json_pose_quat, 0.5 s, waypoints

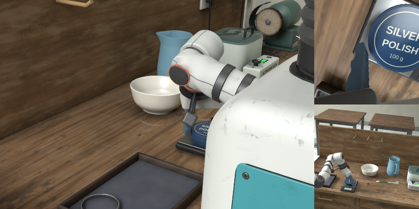R 431 -501 50, 23 -27 -94, -77 -64 0, 96. Camera -12 330 492, 50 -78 -38, -84 -55 3
{"arm": {"position": [0.431, -0.501, 0.050], "rotation": [0.077, 0.892, -0.415, 0.162], "gripper": 0.096}}

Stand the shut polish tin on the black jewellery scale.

{"arm": {"position": [0.429, -0.497, 0.114], "rotation": [0.079, 0.892, -0.415, 0.162]}}
